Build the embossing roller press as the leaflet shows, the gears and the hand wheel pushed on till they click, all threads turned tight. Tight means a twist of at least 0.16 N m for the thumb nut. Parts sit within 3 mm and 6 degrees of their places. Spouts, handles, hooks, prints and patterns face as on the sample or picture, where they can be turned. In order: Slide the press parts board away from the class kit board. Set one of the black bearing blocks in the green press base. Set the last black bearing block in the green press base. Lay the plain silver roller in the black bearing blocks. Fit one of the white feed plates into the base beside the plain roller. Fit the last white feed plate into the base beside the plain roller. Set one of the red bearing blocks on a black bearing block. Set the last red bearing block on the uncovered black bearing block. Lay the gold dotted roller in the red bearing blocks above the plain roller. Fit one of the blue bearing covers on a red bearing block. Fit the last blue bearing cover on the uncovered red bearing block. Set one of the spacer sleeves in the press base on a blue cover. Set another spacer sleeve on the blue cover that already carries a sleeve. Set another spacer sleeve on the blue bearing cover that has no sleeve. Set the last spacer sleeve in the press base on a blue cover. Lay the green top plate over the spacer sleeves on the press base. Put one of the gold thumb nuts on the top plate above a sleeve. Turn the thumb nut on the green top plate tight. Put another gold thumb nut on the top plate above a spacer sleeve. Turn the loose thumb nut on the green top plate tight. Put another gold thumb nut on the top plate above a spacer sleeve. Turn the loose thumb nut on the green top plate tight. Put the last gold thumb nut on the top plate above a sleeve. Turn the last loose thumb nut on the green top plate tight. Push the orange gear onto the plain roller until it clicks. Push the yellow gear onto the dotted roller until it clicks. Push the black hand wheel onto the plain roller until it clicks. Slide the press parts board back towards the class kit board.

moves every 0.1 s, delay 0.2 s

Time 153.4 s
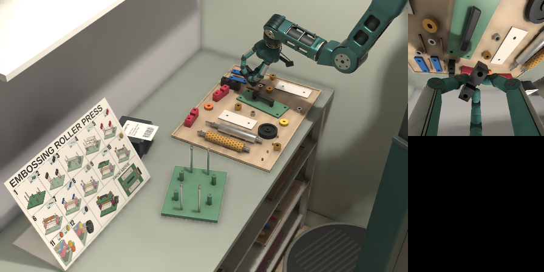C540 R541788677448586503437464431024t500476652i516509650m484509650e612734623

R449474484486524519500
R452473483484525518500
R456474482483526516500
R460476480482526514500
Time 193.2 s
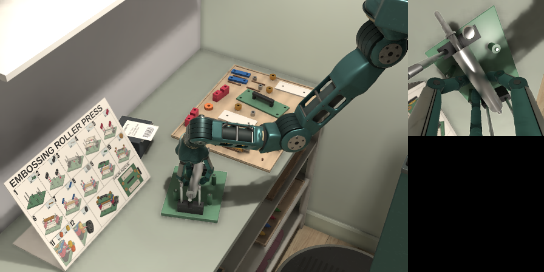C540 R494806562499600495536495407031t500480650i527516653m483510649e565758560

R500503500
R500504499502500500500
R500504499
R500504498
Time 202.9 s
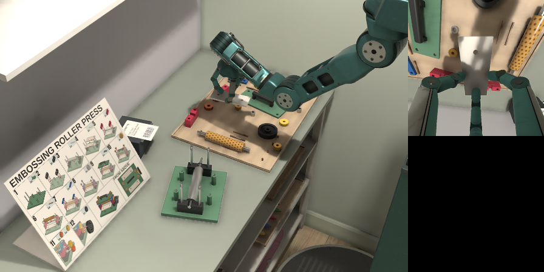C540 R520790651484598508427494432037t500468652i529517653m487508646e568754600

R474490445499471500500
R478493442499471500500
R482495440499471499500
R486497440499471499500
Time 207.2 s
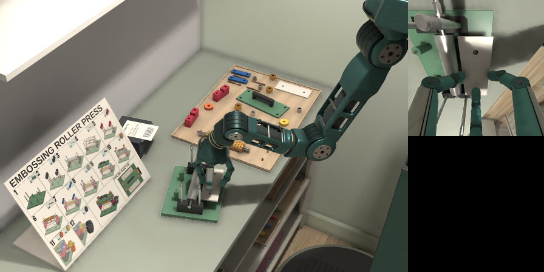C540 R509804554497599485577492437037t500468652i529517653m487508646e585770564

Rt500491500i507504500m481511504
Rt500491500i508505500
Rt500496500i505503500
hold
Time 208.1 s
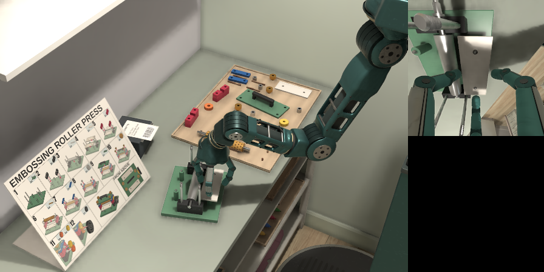C540 R509804554498599485577492437066t500459652i536521653m465520652e585770564

R499461501500501499500
R498463506500503499500
R495467514500505499500
R491479532500511499500
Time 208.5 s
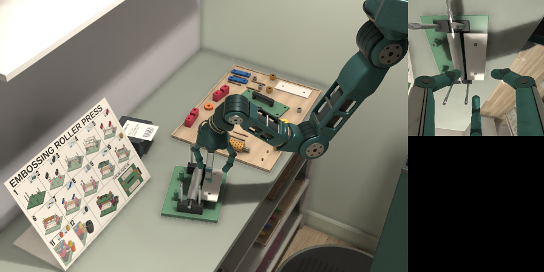C540 R509788555498599485577492436066t500459652i536521653m465520652e579767562

R487492549500517499500
R488501559499520499500
R491503561500521500500
R495504562500521500500
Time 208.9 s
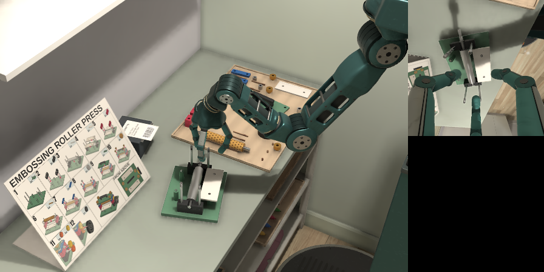C540 R505781569496599485563491423066t500459652i536521653m465520652e571763566

R499505561500520500500
R503506560501519499500
R506507560501519499500
R510507560501519500500
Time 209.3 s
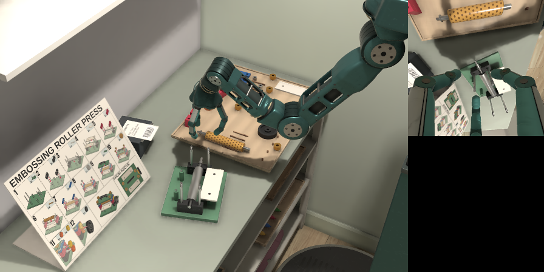C540 R502783592492599485541490409066t500459652i536521653m465520652e568761577

R513507560501519500500
R517508558501519500500
R520508557501519500500
R524508556501518499500
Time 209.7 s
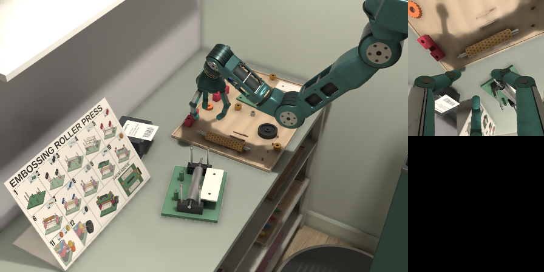C540 R506786621489599489511490401066t500459652i536521653m465520652e568759587

R526508554501518499500
R529508552501518500500
R532508551501517500500
R536508549501517499500
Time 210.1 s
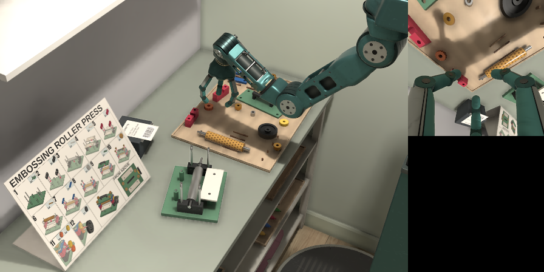C540 R514789641488599492488490401066t500459652i536521653m465520652e571757597

R538509547501517499500
R540509545501517499500
R542509543501517499500
R545509540501517499500
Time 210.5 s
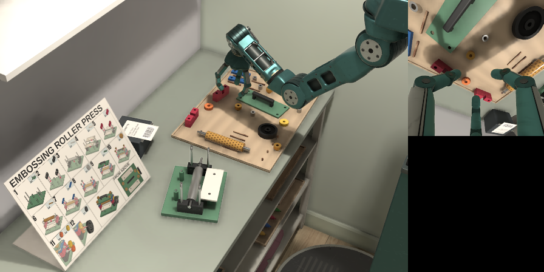C540 R531793665487599496461491408066t500459652i536521653m465520652e576756607

R547509538501516500500
R549509535501516499500
R551509532501516499500
R552509529501516499500
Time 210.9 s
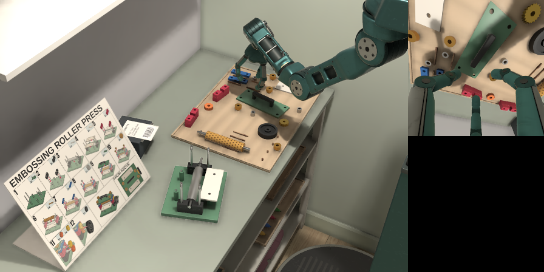C540 R549797682487599500440492420066t500459652i536521653m465520652e582755615

R552509526501515499500
R548507522501514499500
R542506517501512499500
R533505512500509499500
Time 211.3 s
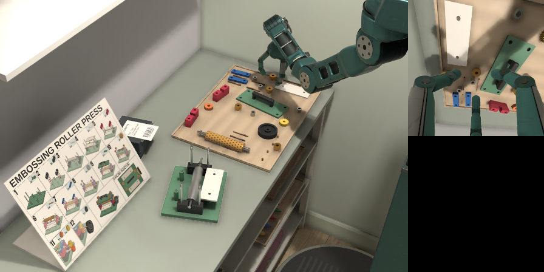C540 R571801695488599503424493436066t500459652i536521653m465520652e591753622

R525505508500507499500
R514503504
R505501501500502500500
hold
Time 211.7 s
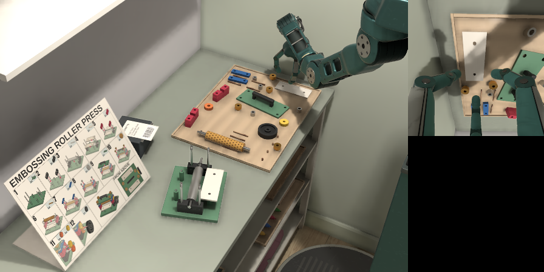C540 R583803700490599505417494445066t500459652i536521653m465520652e596752626

hold
R499509500
R499518500
R500523500
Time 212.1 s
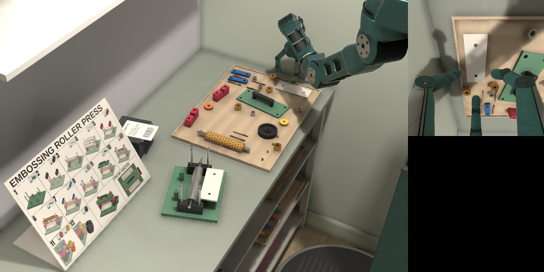C540 R584804700490599505416494447066t500459652i536521653m465520652e597752626

R500522500
R500520500
R500516500
R500509500
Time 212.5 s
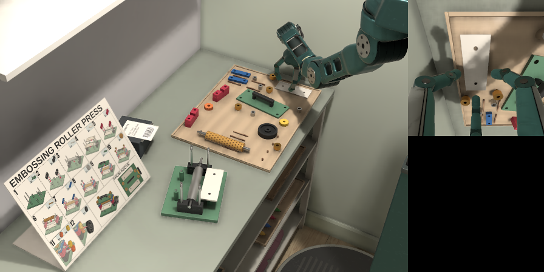C540 R584813700490599505416494447066t500459652i536521653m465520652e597752626

R500503500
hold
Rt500503500i497499500m502499500
Rt500508500i493496500m507496500
Rt500512500i490494500m510494500
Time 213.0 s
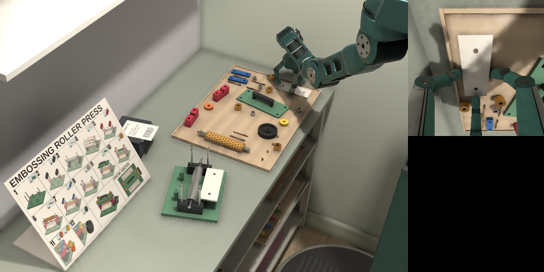C540 R584816700490599505416494447065t500459652i536521653m465520652e597752626

Rt500504500i496498500m504498500
Rt500505499i493496498m506497499
Rt500508497i489494496m508495497
Rt500509498i488493496m510494497
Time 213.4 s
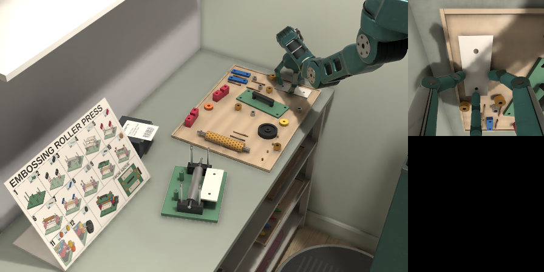C540 R584816700490599505416494447050t500468653i530517653m472516652e597752626

Rt500509497i487493496
Rt500510497i486492495m505497498
Rt500511497i485491495m504498499
R500500500t500512496i484491494m504498498
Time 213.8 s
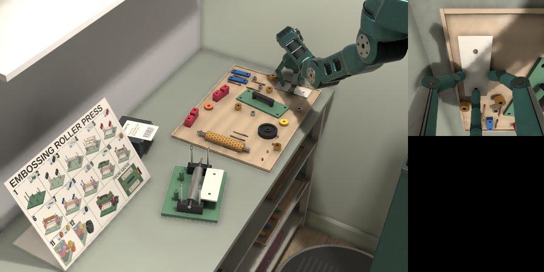C540 R584816700490599505416494447041t500468652i529517653m481511649e597752626

Rt500513496i483490494m504498499
Rt500514495i482489493m504498498
R500499500
hold
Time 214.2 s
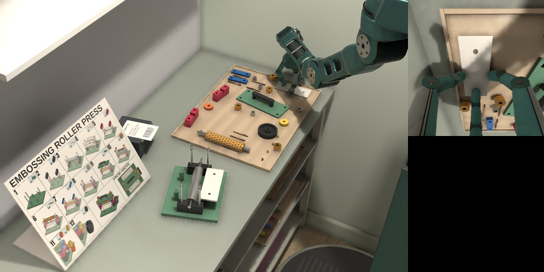C540 R584816700490599505416494447038t500468652i529517653m486508648e597752626

R500498500
R500498500
R500496500
R500493500
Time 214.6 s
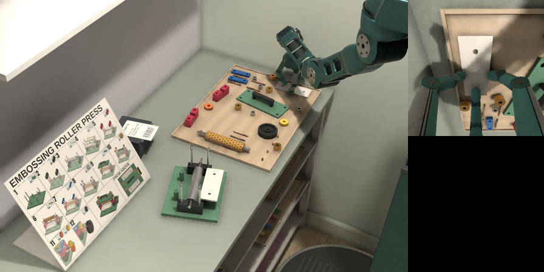C540 R584815700490599505416494447037t500468652i529517653m488507646e597752626

R500490500
R500488500
R500488500
R500489500
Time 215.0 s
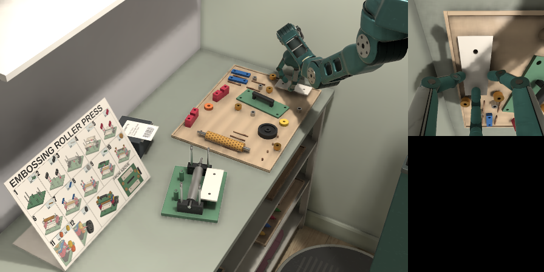C540 R584812700490599505416494447036t500468652i529517653m488507646e597752626

R500493500
hold
hold
R499485500
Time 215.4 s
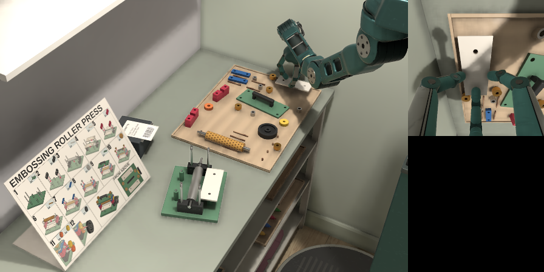C540 R584809700490599505416494447036t500468652i529517653m488507646e597752626

R496470500500499500500
R484461499501495499500
R470461495500491499500
R456466489499487500500
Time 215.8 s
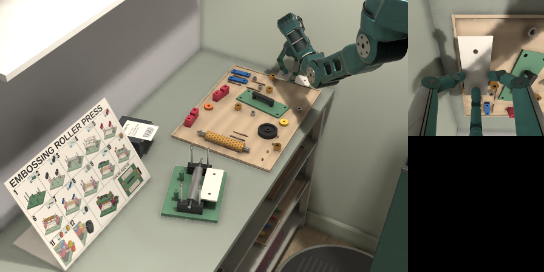C540 R584803700490599505416494446036t500468652i529517653m488507646e596752626

R448474483499485500500
R445482478499484500500
R445485476499483501500
R446488473499482501500
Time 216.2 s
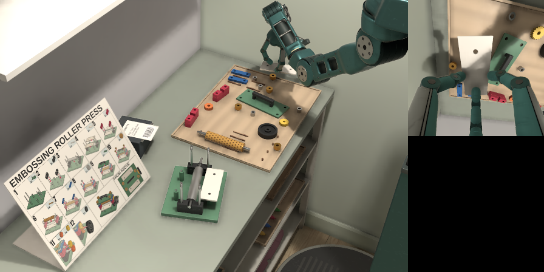C540 R564788695490599503428495431036t500468652i529517653m488507646e588749625

R447491470500483501500
R448493467500483500500
R450494464499482500500
R452495462499482501500
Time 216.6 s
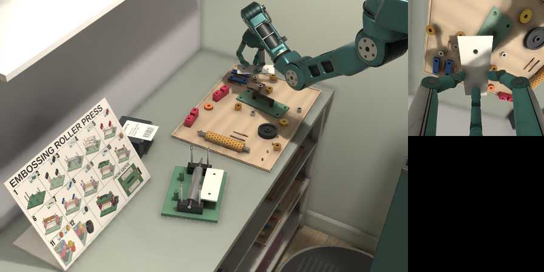C540 R542784682489599500447494415036t500468652i529517653m488507646e579749620

R453496460500483501500
R455497458500483500500
R457497456500482500500
R460497454499482501500
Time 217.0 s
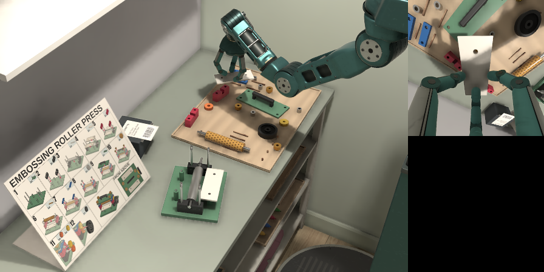C540 R525782668489599497468493406036t500468652i529517653m488507646e570749612

R462498452499482501500
R464499450500482500500
R466499449500482500500
R469499447500482500500
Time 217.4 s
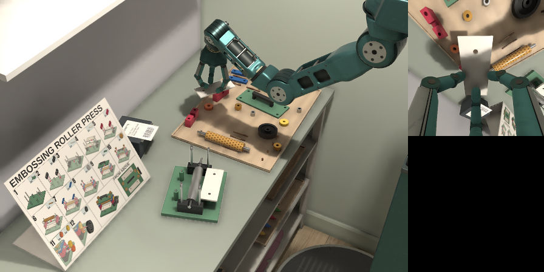C540 R506781645490599493497493400036t500468652i529517653m488507646e563749602

R471499446499483501500
R474500444499483501500
R477501443500482500500
R480501442500482500500
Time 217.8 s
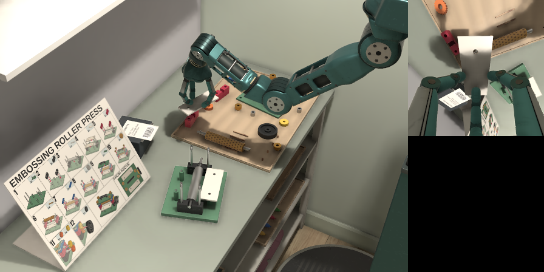C540 R493780623492599491522493403036t500468652i529517653m488507646e559750592

R482501441500482500500
R485501440500483501500
R488501440500482501500
R492502440500482500500
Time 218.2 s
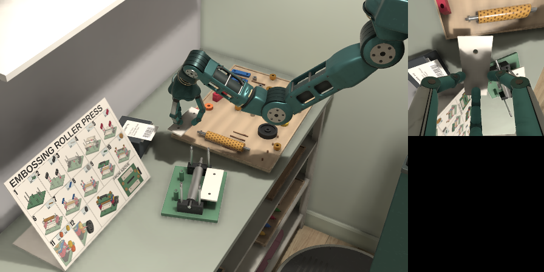C540 R486781598495599490547494412036t500468652i529517653m488507646e556750580

R494502441499483500500
R497501446499485501500
R499501454500487501500
R500501463500489500500
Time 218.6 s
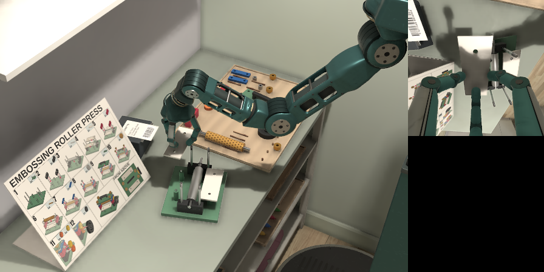C540 R483782573497599489567494426036t500468652i529517653m488507646e556751569

R501501472499492500500
R501500485499496500500
hold
hold
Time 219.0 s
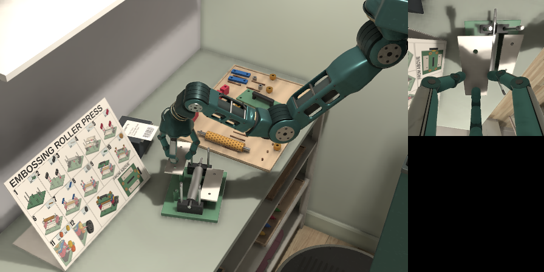C540 R483782559498599489576494436036t500468652i529517653m488507646e557752562

hold
hold
R500511501499500500500
R500523501497500500500
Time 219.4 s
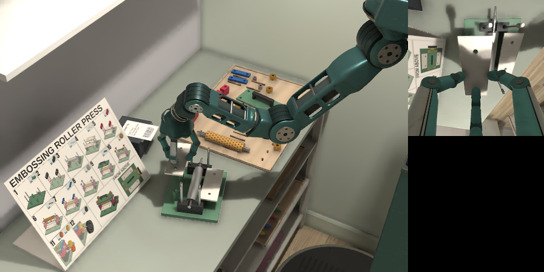C540 R484782558498599488577494437036t500468652i529517653m488507646e557752562

R500533501
R500536500
R500533500
R500526500
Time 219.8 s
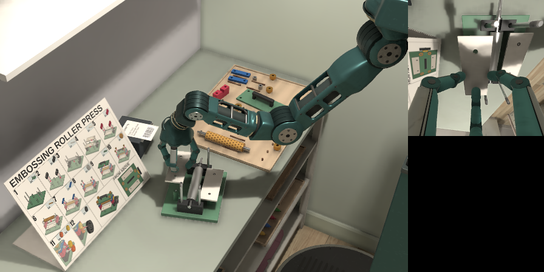C540 R483792558499599486577492437036t500468652i529517653m488507646e559754563

R500514500
hold
hold
hold
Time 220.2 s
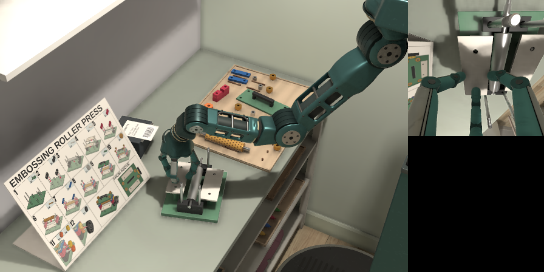C540 R483802558499599486577492437036t500468652i529517653m488507646e562756563

R500500500
R500501500
R501503500500501500500
R501505500
R500506500
R500506500
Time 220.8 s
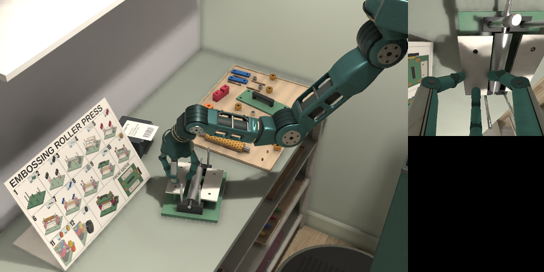C540 R484802558498599486577492436036t500468652i529517653m488507646e562757563

R500504500
hold
hold
hold
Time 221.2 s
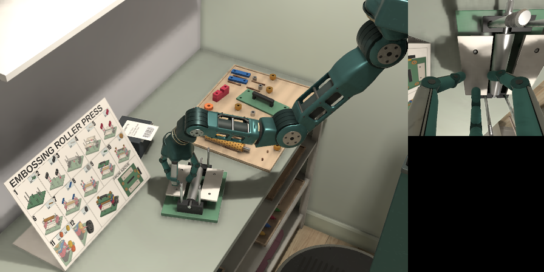C540 R484805558498599486577492436036t500468652i529517653m488507646e563757563

Rt500510497i486492495m496502502
Rt500500499i496498498m486508505
Rt500492500i505503500m479512506
Rt500491500i507504500m481511504
Rt500491501
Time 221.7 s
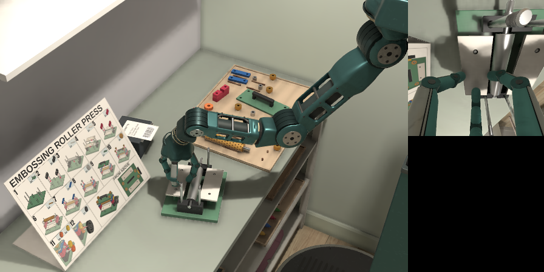C540 R484805558498599486577492436038t500468652i529517653m486508647e563757563

Rt500496500
Rt500499500i501501500
hold
hold
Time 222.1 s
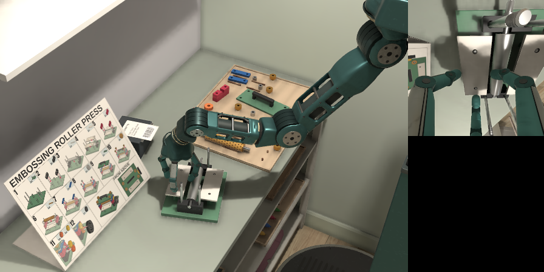C540 R484804558498599486577492436065t500458652i535520652m465520652e563757563

R500485500
R500470500
R500461500
R500460500500500500500t500503500i498499500m502499500
R497462500498504501500t500508500i493496500m507496500
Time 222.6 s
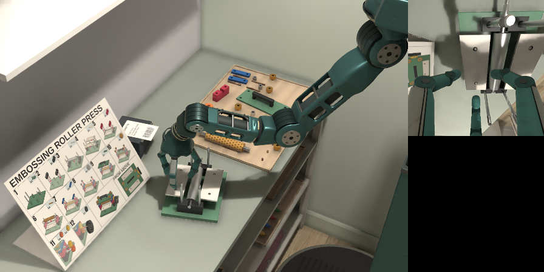C540 R483798558498599486576492436065t500459652i535520652m465520652e562756563

R493467500494508503500t500512500i490494500m510494500
R486478500489516506500t500501500i498499500m502499500
R479486501485524509500t500506499i492496498m507496498
R476491504482528510500t500504500i497498500m503498500
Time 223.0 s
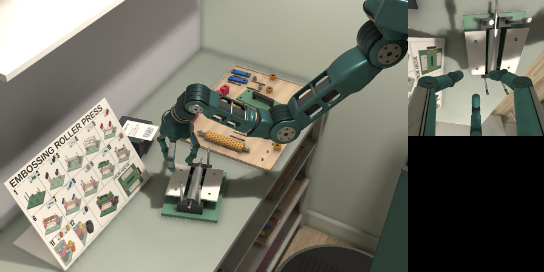C540 R482783558495598482573491432052t500466652i530517653m470517652e558752563

R474491506481528510500t500504499i496498499m504498499
R474491509482528510500t500507498i491495497m509495497
R475490512482528510500t500500501i499500500m500500501
R475489516482528511500t500504499i495497499m505497499
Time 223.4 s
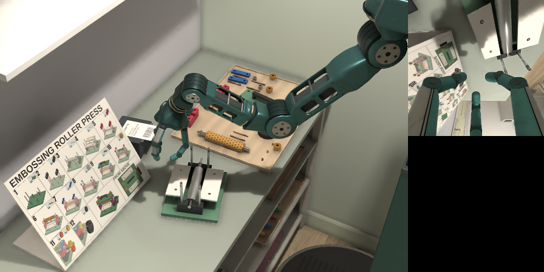C540 R472778558473590465546480413041t500471652i525515652m475514652e556751566

R476489518482528511500t500498501i503502502m497502502
R477489521482528510500
R478489525482528510500t500498501
R480488528482528510500
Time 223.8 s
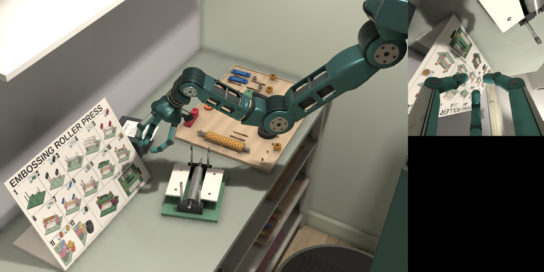C540 R460773564445573460514460409033t500474651i521512651m479512651e555750570

R482488530481528510500
R485489533481528510500
R487489536482529510500
R489491538482529509500
